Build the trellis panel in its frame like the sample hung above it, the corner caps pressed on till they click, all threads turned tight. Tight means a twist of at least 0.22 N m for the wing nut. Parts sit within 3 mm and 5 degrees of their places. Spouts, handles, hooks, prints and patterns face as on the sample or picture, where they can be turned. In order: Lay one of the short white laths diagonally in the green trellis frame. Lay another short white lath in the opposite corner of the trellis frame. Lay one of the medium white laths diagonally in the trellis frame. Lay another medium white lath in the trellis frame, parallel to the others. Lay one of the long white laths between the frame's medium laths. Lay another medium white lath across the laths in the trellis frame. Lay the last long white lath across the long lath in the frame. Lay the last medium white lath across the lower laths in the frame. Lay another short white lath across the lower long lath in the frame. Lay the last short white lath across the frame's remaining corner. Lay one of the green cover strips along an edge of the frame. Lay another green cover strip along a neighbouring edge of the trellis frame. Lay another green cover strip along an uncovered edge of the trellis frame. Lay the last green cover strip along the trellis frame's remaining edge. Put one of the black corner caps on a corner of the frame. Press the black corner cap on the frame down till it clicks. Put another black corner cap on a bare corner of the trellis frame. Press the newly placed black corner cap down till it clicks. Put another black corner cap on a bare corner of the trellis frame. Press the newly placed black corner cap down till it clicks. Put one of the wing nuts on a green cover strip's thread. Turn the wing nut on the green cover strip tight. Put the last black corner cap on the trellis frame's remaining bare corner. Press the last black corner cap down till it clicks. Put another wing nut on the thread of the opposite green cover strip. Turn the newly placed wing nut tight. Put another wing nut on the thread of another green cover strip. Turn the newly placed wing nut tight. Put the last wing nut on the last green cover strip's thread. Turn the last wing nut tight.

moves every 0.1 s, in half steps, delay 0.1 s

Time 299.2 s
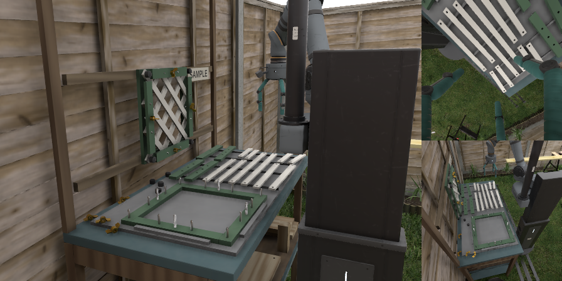C513 R569552622500600500409500540128e584449573

hold
R504506502500494500500
R509514506500482500496
R515524511500472500500
R519530516500466500491
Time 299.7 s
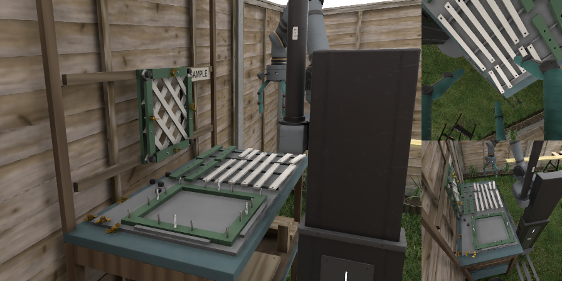C513 R570554623500600500405500532126e584450574

R519532516500464500500
R521530515500462500492
R521530515500462500500
R521532515501464502491
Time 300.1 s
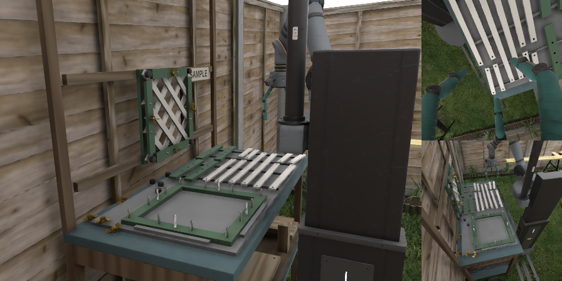C513 R575561626500600500400500504113e586452580

R522532516501464502500
R522532516500462500491
R519530516500462500500
R519530516500462500491
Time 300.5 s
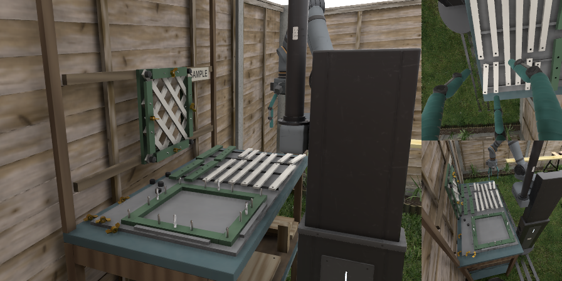C513 R579569629500600499403500475101e589455586

R521532515502462499500
R521532515503464500492
R521530515501464502500
R521530515500462500492
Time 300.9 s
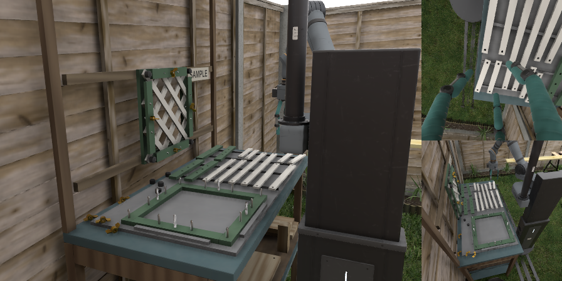C513 R584576633500600500414500448089e592459592

R521532515500462500500
R520532518500464500491
R522530516500464500500
R521530515500462500491
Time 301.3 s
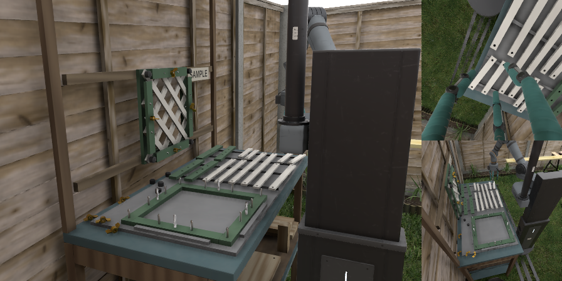C513 R588583636500600499433500426077e595464598

R521532515500462500500
R521532515503462500492
R519530516503464500500
R521530515500464500492
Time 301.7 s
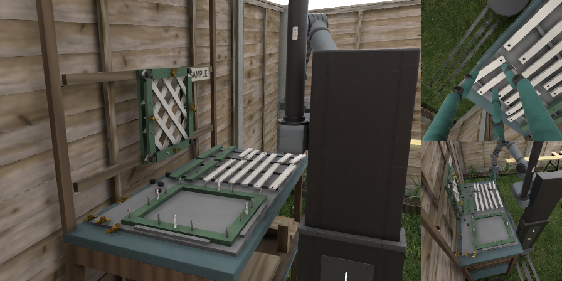C513 R593590640500600500457500410065e598469603

R521532515500462500500
R519532516500462500489
R518528514500468500500
R514526509502476499500
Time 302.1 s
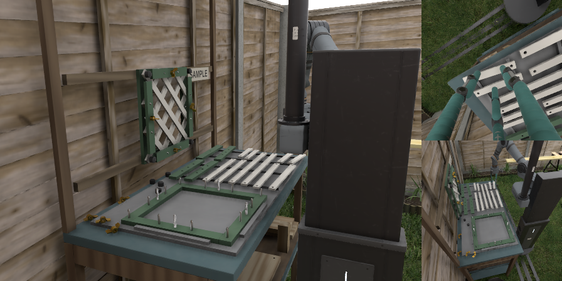C513 R597597643500600499484499401053e602475608

R507518507503486500500
hold
R500500500500500500500
hold
